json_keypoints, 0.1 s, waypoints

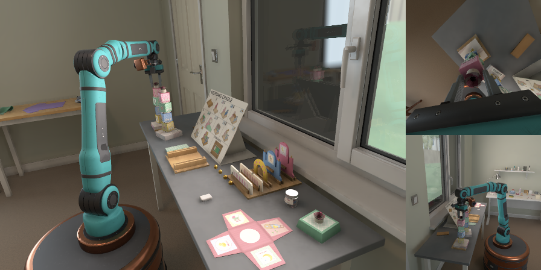R 568 474 285, 0 0 -100, 82 -57 0, 43. Base. Camera 1 -1142 553, 45 82 -35, 86 -50 -7
{"arm": {"points": [567.6, 474.2, 405.5, 541.9, 491.5, 285.4, 593.5, 455.9, 285.6]}, "base": [0.0, 0.0, 0.000]}

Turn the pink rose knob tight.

{"arm": {"points": [567.8, 473.9, 406.3, 539.4, 492.6, 286.2, 596.0, 453.8, 286.4]}, "base": [0.3, -0.2, 0.000]}
